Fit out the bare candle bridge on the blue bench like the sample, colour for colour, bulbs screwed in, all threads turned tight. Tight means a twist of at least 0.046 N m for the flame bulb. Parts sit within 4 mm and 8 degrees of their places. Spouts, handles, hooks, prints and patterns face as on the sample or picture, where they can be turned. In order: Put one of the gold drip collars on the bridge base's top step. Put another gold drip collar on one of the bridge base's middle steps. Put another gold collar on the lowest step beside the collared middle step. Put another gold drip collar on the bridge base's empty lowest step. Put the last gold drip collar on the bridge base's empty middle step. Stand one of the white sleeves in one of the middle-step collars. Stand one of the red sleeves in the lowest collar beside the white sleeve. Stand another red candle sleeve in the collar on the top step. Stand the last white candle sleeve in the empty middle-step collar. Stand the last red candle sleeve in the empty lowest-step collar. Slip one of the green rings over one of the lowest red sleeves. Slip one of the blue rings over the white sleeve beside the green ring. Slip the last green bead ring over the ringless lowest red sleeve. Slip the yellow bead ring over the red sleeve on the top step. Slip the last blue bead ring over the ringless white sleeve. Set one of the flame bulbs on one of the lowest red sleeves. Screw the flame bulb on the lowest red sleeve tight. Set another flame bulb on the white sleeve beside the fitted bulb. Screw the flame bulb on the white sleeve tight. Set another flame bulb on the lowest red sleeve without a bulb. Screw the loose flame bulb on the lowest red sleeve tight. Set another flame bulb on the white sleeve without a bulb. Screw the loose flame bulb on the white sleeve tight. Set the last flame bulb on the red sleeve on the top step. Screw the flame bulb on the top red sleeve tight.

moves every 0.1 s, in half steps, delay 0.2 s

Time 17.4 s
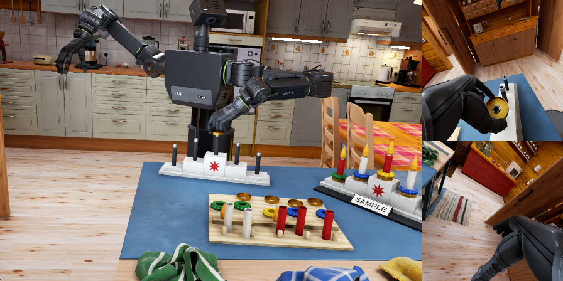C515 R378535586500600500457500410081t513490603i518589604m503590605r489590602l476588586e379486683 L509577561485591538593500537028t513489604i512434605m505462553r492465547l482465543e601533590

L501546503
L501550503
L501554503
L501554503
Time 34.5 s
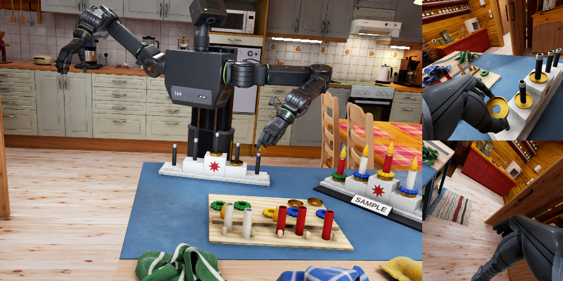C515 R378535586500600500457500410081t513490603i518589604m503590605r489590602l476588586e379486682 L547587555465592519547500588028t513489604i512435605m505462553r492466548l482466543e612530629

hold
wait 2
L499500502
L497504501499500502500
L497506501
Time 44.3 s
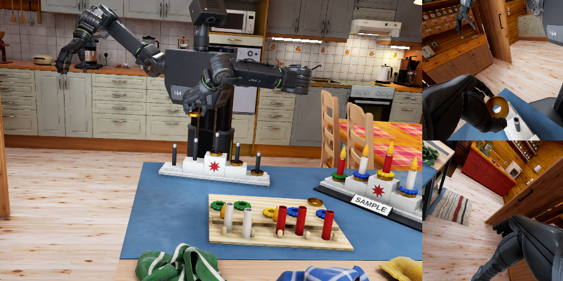C515 R378536586500600500457500410081t513490603i518589604m503590605r489590602l476588586e379486683 L484561558514591538594500466028t513488605i512434605m505462553r491465547l482466543e564528558

L452608533499552502500e402514476
L472602521499542502500e426522485
L488588514499534502500e440518490
L495568509499526502500e455512494
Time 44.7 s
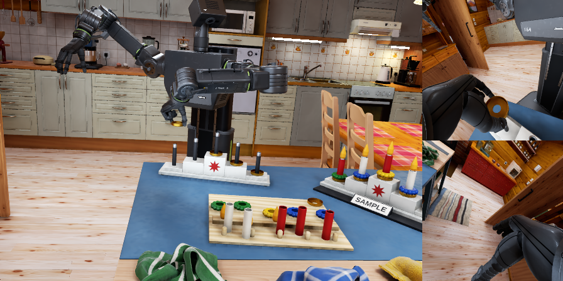C515 R378536586500600500457500410081t513490603i518589604m503590605r489590602l476588586e379487683 L473574564525591532579500439028t513488605i512434605m505462553r491465547l482466543e550528554

L500550504499518502500e468506496
L501530503
hold
hold
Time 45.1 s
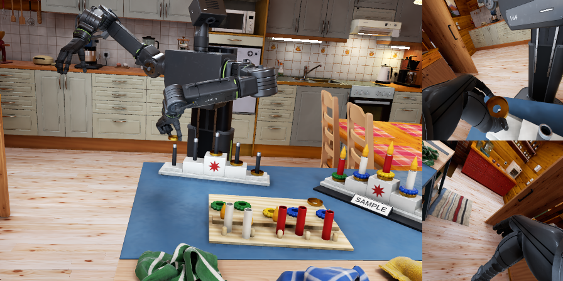C515 R378535586500600500457500410081t513490603i518589604m503590605r489590602l476588586e379486683 L472586566529591528568501427028t513488605i512434605m505462553r491465547l482466543e542531553

L502500501
hold
hold
hold
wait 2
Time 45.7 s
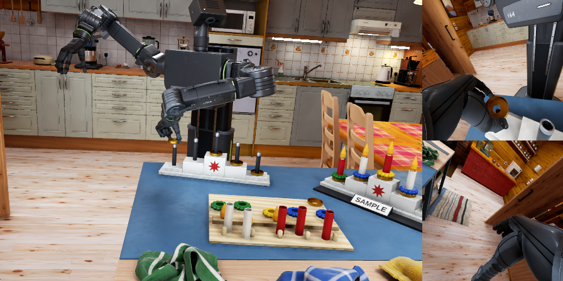C515 R378535586500600500457500410081t513490603i518589604m503590605r489590602l476588586e379486683 L472588566530592527567501425028t513488605i512434605m505462553r491465547l482466543e542531552

L504498502
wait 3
L504502502499500497500
L504506500
L504508500
L502508501
L502510501
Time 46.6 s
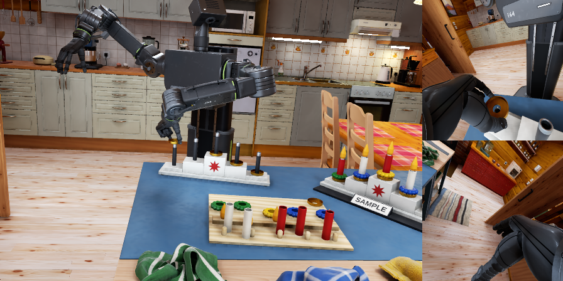C515 R378535586500600500457500410081t513490603i518589604m503590605r489590602l476588586e379486683 L472588566530591527567500425028t513488605i512434605m505462553r491465547l482466543e542531552

L502510501
L502516501
L502520501
L502530501
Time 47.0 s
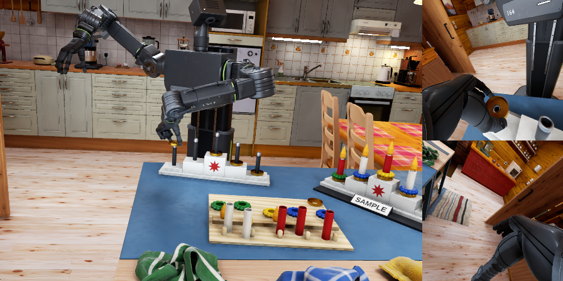C515 R378535586500600500457500410081t513490603i518589604m503590605r489590602l476588586e379486683 L472590566531591527567500425028t513488605i512434605m505462553r491465547l482466543e541532552

L502538501
L501546503
L503552504
L503554504e488524500
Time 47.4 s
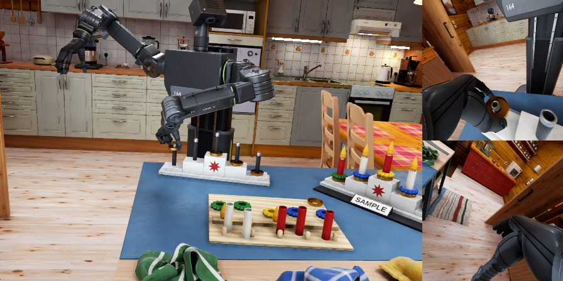C515 R378535586500600500457500410081t513490603i518589604m503590605r489590602l476588586e379486683 L472596566531591527567500426028t513488605i512434605m505462553r491465547l482466543e540535552

L502556501
L502550501
L502544501
L502532501
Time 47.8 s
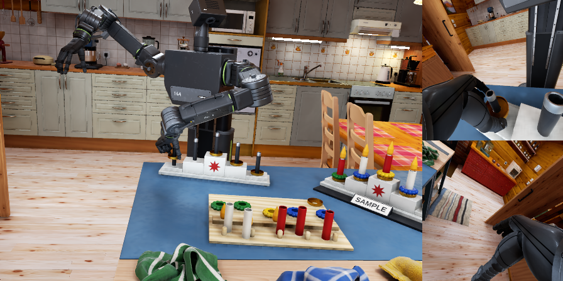C515 R378535586500600500457500410081t513490603i518589604m503590605r489590602l476588586e379486683 L472603566531591527567500425028t513488605i512434605m505462553r491465547l482466543e539538552

L502522501
hold
hold
hold
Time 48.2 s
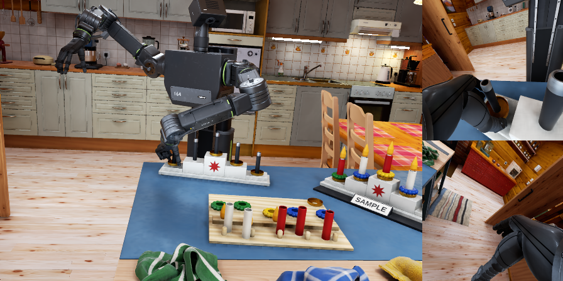C515 R378535586500600500457500410081t513490603i518589604m503590605r489590602l476588586e379486683 L472609566531591527567500425028t513488605i512434605m505462553r491465547l482466543e538542553

hold
Lt500493499i501507499
L501494503t500498500i500502500
L502480501500496500500t500501500i500499500
L502464501500490500500t500501500i500499500
L505438498500480500500t500502500i500498500e532464499
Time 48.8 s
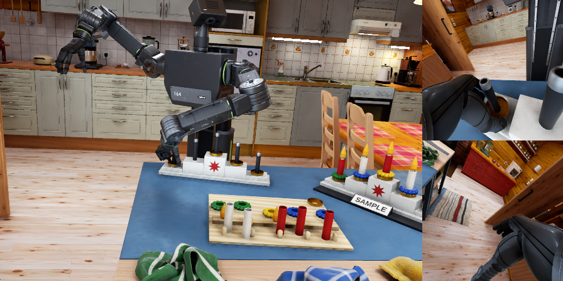C515 R378535586500600500457500410081t513490603i518589604m503590605r489590602l476588586e379486683 L472609566531591527567500425029t513489605i513433605m505462553r491465547l482466543e538541553

L511414497500468500500t500502500i500498500e554450502
Re498500495 L520388493500454500500t500505500i500495500m500501501r500500501l500500501e578436508
L531372489500442500500t500505500i500495500m500501505r500501504l500500502e600430518
L547366480499432502500m500502506r500501503l500501502
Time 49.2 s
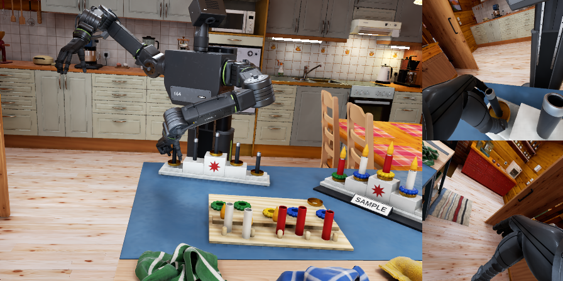C515 R378535586500600500457500410081t513490603i518589604m503590605r489590602l476588586e379486683 L472601565528591529573499431032t513490605i512431605m505462553r491465547l482466543e542537553

L565372472499424502500m500501506r500501506l501501505
L586390463499418502500m500500505
L604410456500412500500m500500504
L615438451500406500500r500500502
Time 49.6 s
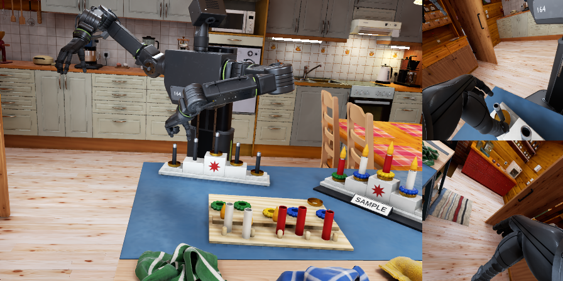C515 R378535586500600500457500410081t513490603i518589604m503590605r489590602l476588586e379487683 L478582562517592536592499460038t513495605i512426605m505464558r492466551l482466546e560527557

L619462449500404500500l500500501
L618484451500402500500
L613500452500402500500
L609512455498402499500
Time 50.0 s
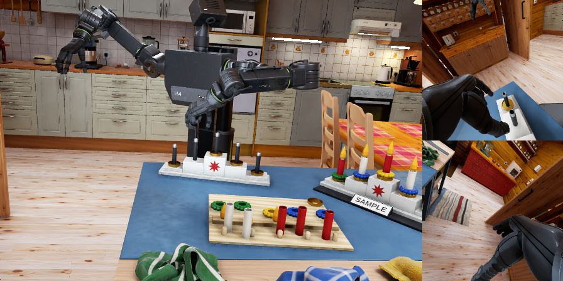C515 R378535586500600500457500410081t513490603i518589604m503590605r489590602l476588586e379487683 L494570555498592539600499508038t513496605i512426605m505464562r492466555l482467549e585525571

L604520456498402499500
L600526459498402499500
L596530461498402499500e547546598
L595532463498402499500e534544587
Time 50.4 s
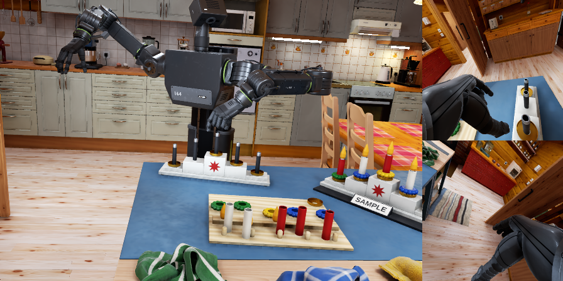C515 R378535586500600500457500410081t513490603i518589604m503590605r489590602l476588586e379486683 L511571547479592532582499557038t513496605i512426605m505464562r492466555l482467550e600532589

L594536462498402499500
L594540462499400497500
L594542462499400497500
L595544460497400496500e509514534
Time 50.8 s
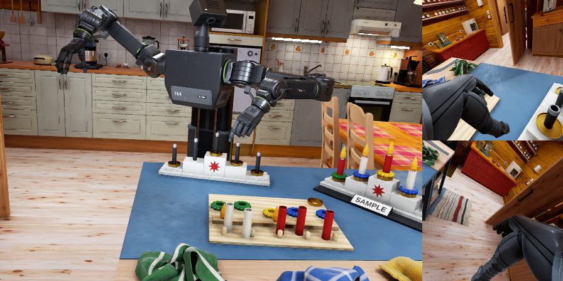C515 R378535586500600500457500410081t513490603i518589604m503590605r489590602l476588586e379486683 L527577539465592514536499593038t513496605i512426605m505464562r492466555l482467550e608540606

L598546458497400496500e502514517
L602550455500400496500
L607552454500402496500
L614556450500404496500
